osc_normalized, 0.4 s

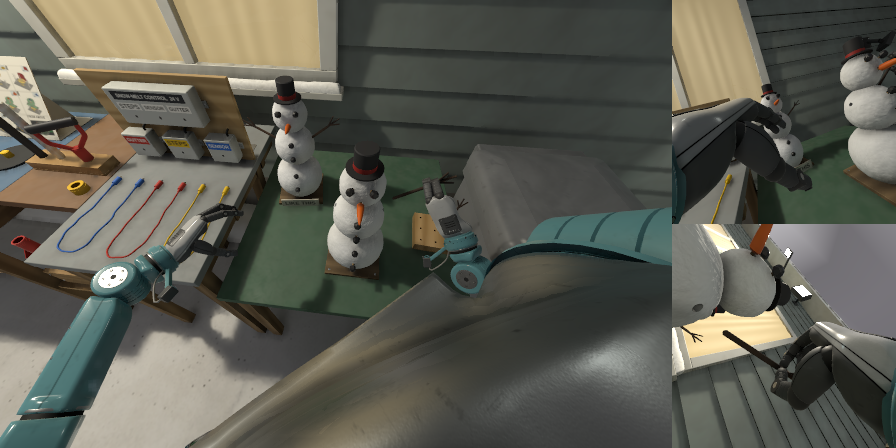R 320 -438 334, 84 -55 0, 30 46 84, 0, tips 18 36 106, 19 53 108, 6 45 63. L 511 2 239, -1 -76 -65, -58 53 -62, 85, tips 15 3 125, 21 -97 125, 4 -96 125. Base. Head -33 54. Camera 113 -40 703, 49 -32 -81, -55 -84 0

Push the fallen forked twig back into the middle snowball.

[-0.037, 0.122, -0.122, -0.076, -0.091, 0.059, 1.00, 0.000, 0.000, 0.000, 0.000, 0.000, 0.000, 0.000, 0.000, 0.000, 0.000, 0.000, 0.000, 0.000, 0.000, 0.000, -0.78, 0.000, 0.000, 0.000, 0.000, 0.000, 0.000, 0.000, 0.000, 0.000, 0.000, 0.000, 0.000, 0.000, 0.000]
